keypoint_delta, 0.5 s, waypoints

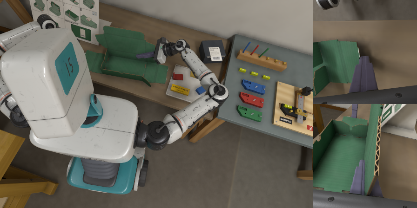R -55 878 633, -85 51 15, 18 0 98, 3. L -376 906 615, 28 96 -4, -94 28 16, 0. Base. Camera 929, 4 93 36, 100 -5 0

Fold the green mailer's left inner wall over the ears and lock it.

R499510499500497505498497496 L481507504571473489565462490 B500500500
